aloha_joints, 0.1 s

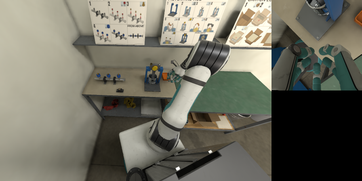R joints 50 28 95 21 71 67, 455 -333 175, 13 39 -91, -57 -73 -39, 28, tips 0 -22 146, 21 -7 147, 13 18 146, -13 18 147, -21 -7 147. Torso joints 613. Base. Camera 12 160 772, 57 -20 -80, -33 -94 0
[0.871, 0.492, 1.654, 0.375, 1.245, 1.171, 0.18, 0.000, -0.022, 0.146, 0.021, -0.007, 0.147, 0.013, 0.018, 0.146, -0.013, 0.018, 0.147, -0.021, -0.007, 0.147, 0.613, 0.000, 0.000, 0.000]

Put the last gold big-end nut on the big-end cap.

[0.882, 0.605, 1.544, 0.488, 1.163, 1.260, 0.18, 0.000, -0.022, 0.146, 0.021, -0.007, 0.147, 0.013, 0.017, 0.147, -0.012, 0.017, 0.147, -0.020, -0.006, 0.147, 0.613, 0.000, 0.000, 0.000]
